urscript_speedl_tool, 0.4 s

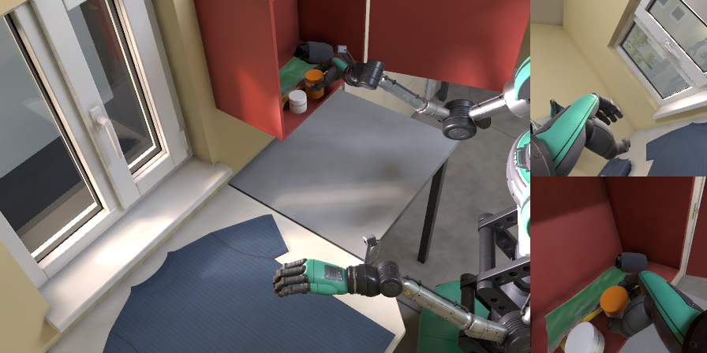R 48 1029 1317, -78 62 12, 14 -1 99, 47, tips 15 16 124, 21 78 126, 4 79 125, -13 75 122, -27 75 109. L -52 1070 659, -77 64 4, 64 77 -3, 40, tips 15 -20 124, 21 -74 125, 4 -74 125, -12 -74 121, -27 -77 109. Base. Camera 2169, -7 73 68, 100 9 0

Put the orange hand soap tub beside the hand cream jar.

speedl(in_tool([0.000, 0.000, 0.000, 0.00, 0.00, 0.00]), a=5) # right
rq_move(116) # right
set_thumb([0.000, -0.037, 0.004]) # right
set_index([0.000, 0.024, 0.002]) # right
set_middle([-0.001, 0.017, 0.002]) # right
set_ring([0.000, 0.012, 0.000]) # right
set_little([0.000, 0.007, 0.000]) # right
speedl(in_tool([0.000, 0.000, 0.000, 0.00, 0.00, 0.00]), a=5) # left
rq_move(149) # left
set_thumb([0.000, 0.000, 0.000]) # left
set_index([0.000, 0.000, 0.000]) # left
set_middle([0.000, 0.000, 0.000]) # left
set_ring([0.000, 0.000, 0.000]) # left
set_little([0.000, 0.000, 0.000]) # left
set_base([0.000, 0.000, 0.000])
